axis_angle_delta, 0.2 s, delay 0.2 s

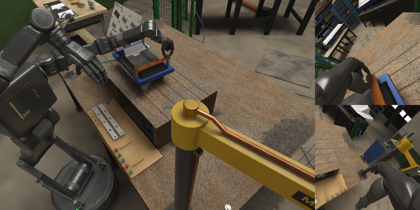R 431 71 638, 0 0 -100, 100 0 0, 96, tips 15 -12 123, 21 106 124, 4 106 125, -13 107 122, -28 104 102. L 545 633 395, -1 0 -100, -58 -81 0, 9, tips 11 -31 125, 19 -66 126, 6 -44 74, -10 -41 67, -21 -40 60. Base. Camera 885 -399 1090, -27 63 -73, 94 33 -5

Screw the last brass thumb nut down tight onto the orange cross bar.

right position: 0.0 0.0 0.0
left position: 0.0 0.0 0.0; gripper: 1.5; thumb: -0.5 0.5 0.0; index: 0.3 -0.4 0.0; middle: 0.0 0.0 0.0; ring: 0.0 0.0 -0.1; little: 0.0 0.0 0.0
base: 0.0 0.0 0.0
